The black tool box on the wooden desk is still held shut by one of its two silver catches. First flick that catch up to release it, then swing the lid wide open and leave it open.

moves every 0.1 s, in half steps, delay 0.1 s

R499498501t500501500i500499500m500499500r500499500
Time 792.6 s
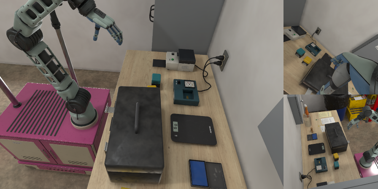C546 R470585407501600500600499490081t513490603i518589604m503590605r489590602l476588586e368601442

R498496496t500509501i500491501m500491500r500491500l500493504
R495490488500500497500t500511501i500487501m500488500r500488500l500491504
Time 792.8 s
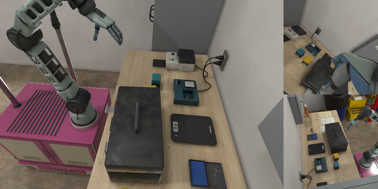C546 R470585407500600500600500490081t513492604i518586605m503587605r489587602l476587587e369601442

R493482469499498492500t500507501i500493501m500489500r500489500l501491504
R488478447499498486500t500506500i500495500m500495500r500495500l500498501
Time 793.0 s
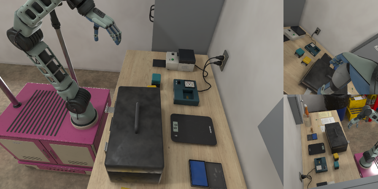C546 R469583403503600500600497491066t513499605i518578606m503579605r490579602l477579590e369601441

R487482427499498486500t500505500i500498500m500499500r500498500l500498501
R486492410498498485500t500517500i500492500m500498500r500499500
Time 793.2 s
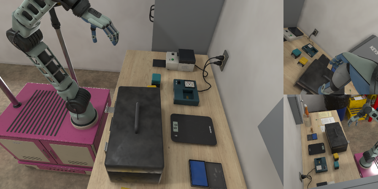C546 R468581395509600499599491491062t513502605i518576606m503577605r490577602l476579590e369601439

R486506405499498483500t500505500i500499500
R485518406500498484500t500497500i500501500m500499500
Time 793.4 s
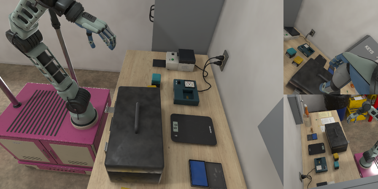C546 R467582385515599499599485492051t513511605i518573606m503576605r490577602l477578591e369601437

R485530409499498486500
R486542413498498487500
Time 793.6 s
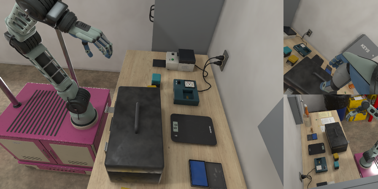C546 R466585374520598499598480493058t513505605i518575606m503576605r490576602l477577591e369601435

R487552419498498487500
R487562424498500487500
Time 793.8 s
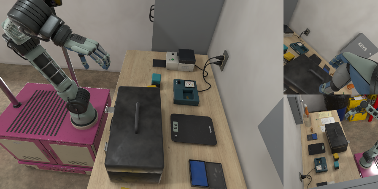C546 R465591365525597499597475494060t513503605i518575606m503576605r490576602l477577591e367602432

R487566430498500490500
R489572437498498490500
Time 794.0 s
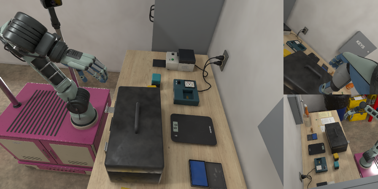C546 R464599357529596499596471495060t513503605i518575606m503576605r490576602l477577591e365603430

R491576444498498490500
R490580448499500492500
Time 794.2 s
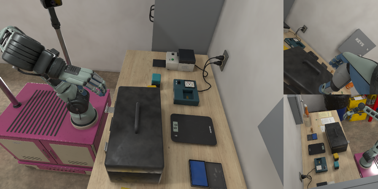C546 R463607350532595498595468496060t513503605i518575606m503576605r490576602l477577591e362605427

R492586452499500492500
R492588458499500492500
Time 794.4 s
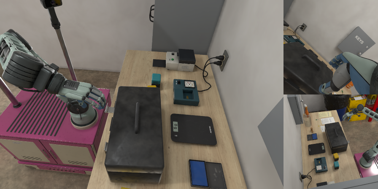C546 R462617345535594499593465496060t513503605i518575606m503576605r490576602l477577591e359606423

R492590464498498493500
R494590468498498493500
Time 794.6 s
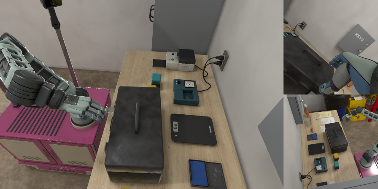C546 R462627340538593499593462496060t513503605i518575606m503576605r490576602l477577591e355609420

R496586472500500494500
R496576480500500494500
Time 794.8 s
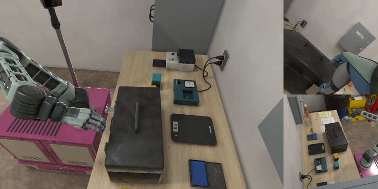C546 R462637337540592499592460497060t513503605i518575606m503576605r490576602l477577591e351611415

R495558488
R497534492500500497500
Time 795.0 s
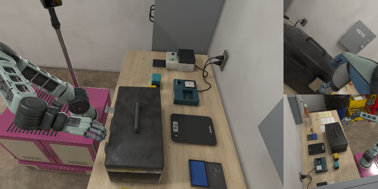C546 R461644335542591499591458497060t513503605i518575606m503576605r490576602l477577591e349614412

R499516499
R499506501
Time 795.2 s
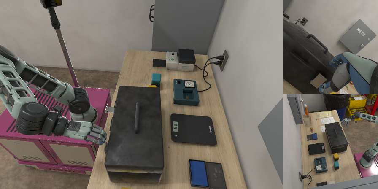C546 R461646335542591499591458497060t513503605i518575606m503576605r490576602l477577591e348615411

R499500501
hold
